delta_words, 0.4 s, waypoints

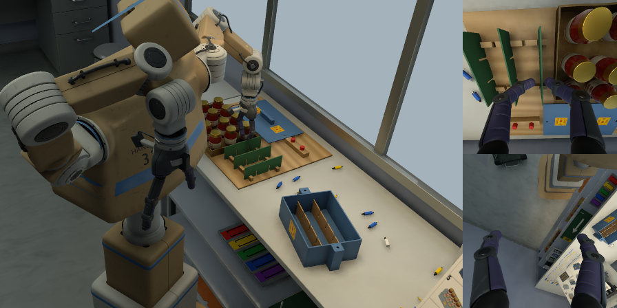R -72 711 787, 0 100 0, 53 0 85, 126, tips 0 -74 146, 0 74 147. L 133 1119 1641, 0 100 0, -53 0 85, 16, tips 0 17 146, 0 -16 146. Base. Camera 1222, 4 59 80, 100 -7 0

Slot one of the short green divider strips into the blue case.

R right 0 tipaway 0 L left 4 down 37 away 2 open 1t500500500i500500500 B500500500
